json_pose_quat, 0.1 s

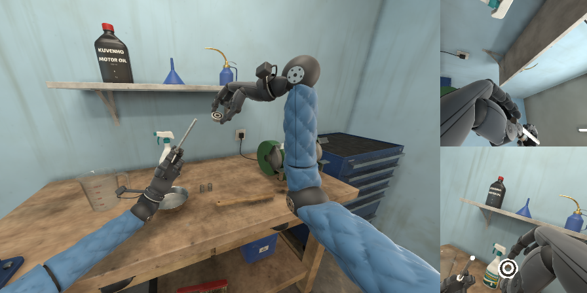R 600 -186 1272, 39 49 -78, 86 11 50, 20, tips 18 20 123, 25 68 125, 6 44 67, -13 42 59. L 641 -44 1151, -33 -39 86, -84 54 -8, 7, tips 17 -35 123, 24 -57 125, 6 -61 124, -14 -43 57. Head -20 19. Camera 177 -33 1323, 89 -32 -33, -34 -94 0
{"right": {"position": [0.600, -0.186, 1.272], "rotation": [0.005, 0.579, 0.745, 0.331], "gripper": 0.020, "thumb": [0.018, 0.020, 0.123], "index": [0.025, 0.068, 0.125], "middle": [0.006, 0.044, 0.067], "ring": [-0.013, 0.042, 0.059]}, "left": {"position": [0.641, -0.044, 1.151], "rotation": [0.841, 0.092, -0.249, 0.471], "gripper": 0.007, "thumb": [0.017, -0.035, 0.123], "index": [0.024, -0.057, 0.125], "middle": [0.006, -0.061, 0.124], "ring": [-0.014, -0.043, 0.057]}, "head": [-0.349, 0.329]}

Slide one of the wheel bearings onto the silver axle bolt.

{"right": {"position": [0.587, -0.161, 1.286], "rotation": [0.011, 0.558, 0.759, 0.335], "gripper": 0.005, "thumb": [0.019, 0.025, 0.123], "index": [0.025, 0.064, 0.124], "middle": [0.006, 0.044, 0.066], "ring": [-0.014, 0.042, 0.059]}, "left": {"gripper": 0.000, "thumb": [0.019, -0.054, 0.116], "index": [0.023, -0.048, 0.121], "middle": [0.006, -0.048, 0.118], "ring": [-0.013, -0.042, 0.056]}}
